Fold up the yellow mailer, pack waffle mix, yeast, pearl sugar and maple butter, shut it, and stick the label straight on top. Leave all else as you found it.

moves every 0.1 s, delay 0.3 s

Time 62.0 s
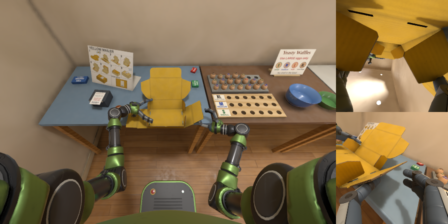C556 R558668361448515584576464554048t500467645i512532647m488532647e559657248 L475668370596525507491505599126t500591635i512408636m488407635e442655264

hold
Lt500501499i500504502m500505503
L499504497t500501499i500512508m500513508
L496504497i500513508m500512508
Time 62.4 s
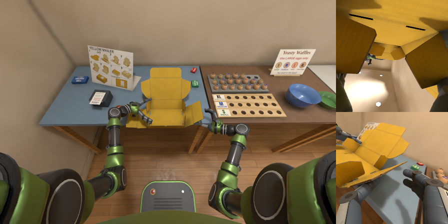C556 R558668361448515584576464554048t500467645i512532647m488532647e560657248 L475669370596527507491506599126t500598630i512402632m488404632e442655265

L494503497i500512508m500511508
L494502497i500512508m500511507
L494501497i500511507m500512506
L495501497i500512506m500513504
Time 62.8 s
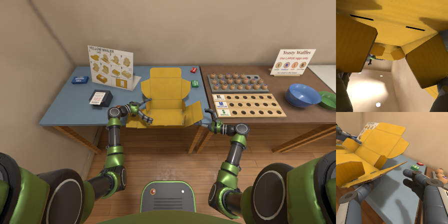C556 R558668361448515584576464554048t500467645i512532647m488532647e559657248 L474669370596527507491506599126t500598630i512412638m488415640e441655265

L495501498t500501500i500513504m500511502
L496500498i500511502m500513501
Li500512501m500512500
L499500498t500501499i500512500m500511500
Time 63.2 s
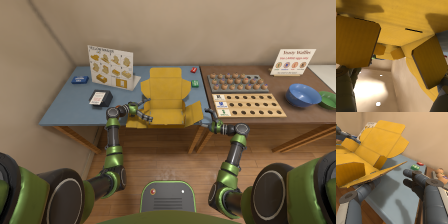C556 R558668360448515584576464554048t500467645i512532647m488532647e559657247 L472669370596527506492506599126t500598630i512425646m488429646e441655265

L500500497t500502498i500511500m500511500
L500501497i500511500m500511500
Li500512500m500511500
L500501498i500512500m500511500
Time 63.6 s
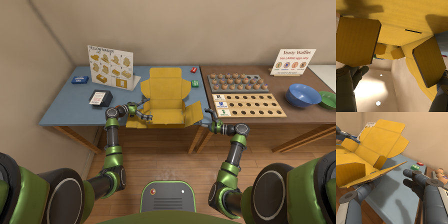C556 R558668360448515584576464554048t500467645i512532647m488532647e559657247 L472669369596526506492506599126t500600629i512440647m488444647e441655264

L500501498i500512500m500512500
L500501498i500512500m500512500
L500501498i500512500m500512500
L500502498i500512500m500512500
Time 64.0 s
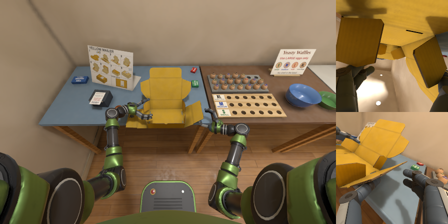C556 R558668360448515584576464554048t500467645i512532647m488532647e559657247 L472669369596526507492506599126t500601628i512453647m488457647e441655264

L500502497i500512500m500513500
Li500512500m500513500
L501502497499500499500i500512500m500506500
L501503497498499499500i500512500m500506500
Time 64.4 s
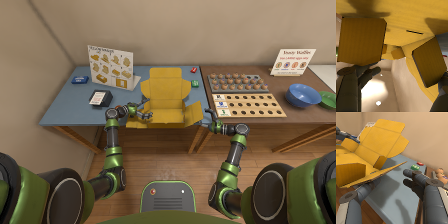C556 R558668360448515584576464554048t500467645i512532647m488532647e559657247 L472669369596526507491506599115t500601628i512466647m488472647e441655264

L501504497497499499500t500497502i500501499m500502499
Lt500495504i500499499m500503499
L501505497496499500500t500493505i500500499m500505498
L501506497495499500500m500504499
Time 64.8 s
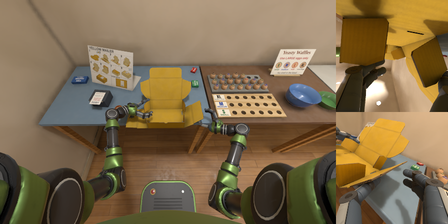C556 R558668360448515584576464554048t500467645i512532647m488532647e559657247 L472669368596526507491506599104t500601628i512479647m488482647e441655263

hold
Lt500494504i500502500
Lm500501500
hold
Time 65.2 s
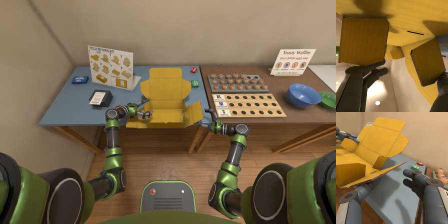C556 R558668361448515584576464554048t500467645i512532647m488532647e559657248 L472669369596526508490507599099t500598630i512478646m488486645e441655263

Lt500494504i500502500m500501500
Lm500501500
L501505496m500501500
L501498496m500501500
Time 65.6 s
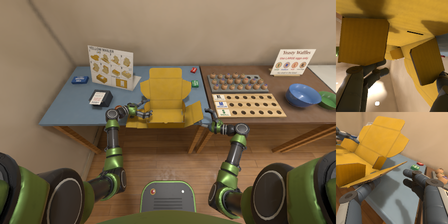C556 R558668361448515584576464554048t500467645i512532647m488532647e559657248 L472669369596527508489507599097t500597631i512479646m488487645e441655263

L501491496t500494504m500501500
L501483497t500494504i500502499
L501479498t500493504i500503499
L500482499t500494504i500504499m500501499
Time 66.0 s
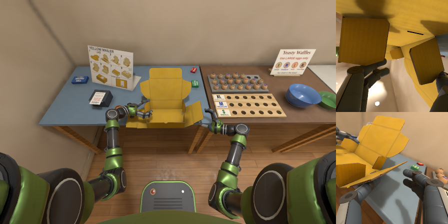C556 R558668361448515584576464554048t500467645i512532647m488532647e560657248 L472669368596527508489507599095t500596632i512480646m488488645e441655263

L500489499t500494503i500504499m500502499
Lt500501500i500500501m500495501
Lt500494505i500500502
L500499499t500493506m500495502
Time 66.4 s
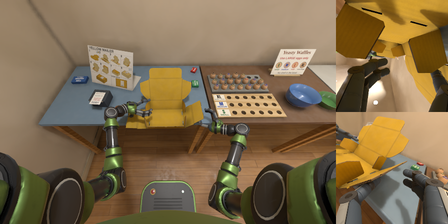C556 R558668360448515584576464554048t500467645i512532647m488532647e559657247 L472664368596526507490510599084t500588637i512484645m488489645e441655263

Lt500490507
Lt500488505
Lt500486503
Lt500488501
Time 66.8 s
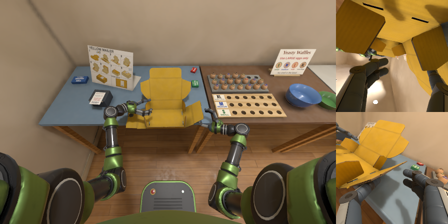C556 R558668360448515584576464554048t500467645i512532647m488532647e559657247 L472663368596526507490511599081t500582642i512484647m488484646e441655263

Lt500489500
R500499499 L500499499t500489500
R501498498 L500498498t500489500
R501497498 L500497498t500489500
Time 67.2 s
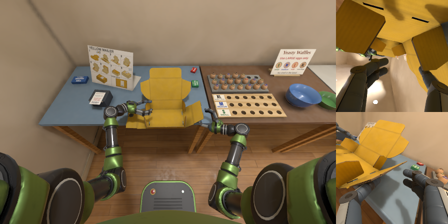C556 R558668360448515584576464554048t500467645i512532647m488532647e559657247 L472663368596526507490511599065t500566646i512484647m488484647e441655263

Lt500489500
Lt500489500
Lt500489500
Lt500489500
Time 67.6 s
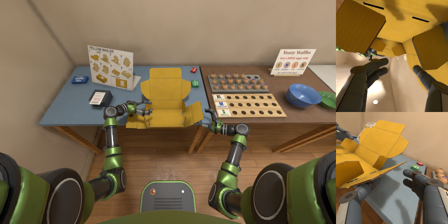C556 R559667360448515584576464554048t500467645i512532647m488532647e559657247 L472663367596526507490511599051t500552646i512484647m488484647e441655263

Lt500489500
Lt500488500
Lt500487500
R500499498 Lt500487500
